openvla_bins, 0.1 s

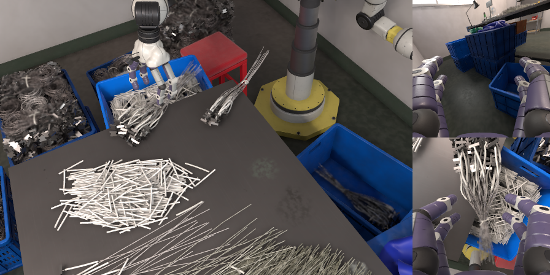R -227 -202 1589, -4 74 67, -73 -48 48, 127, tips 30 -77 235, 29 76 235, -29 77 235, -29 -77 235. L 1159 -134 1766, -21 80 -56, -92 2 39, 202, tips 29 117 235, 29 -117 234, -29 -117 234, -29 117 234. Camera 1966, -9 -64 -77

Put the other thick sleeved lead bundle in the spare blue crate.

126 136 132 136 127 117 161 128 128 128 128 128 128 128 128 128 128 128 128 128 128 128 128 128 128 255 128 128 128 128 128 128 128 128 128 128 128 128
